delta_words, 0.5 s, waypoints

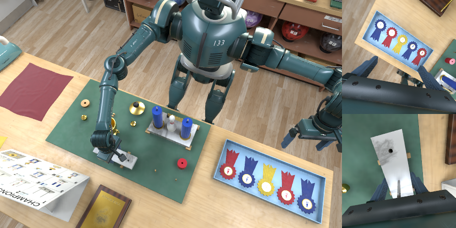R -252 940 260, 0 100 0, -40 0 -92, 58. L 456 689 223, -2 98 -21, -100 -1 7, 110. Base. Camera 984, 1 90 45, 100 -1 0

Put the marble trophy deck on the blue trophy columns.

R up 45 tipaway 0 close 10 L right 0 B500500500
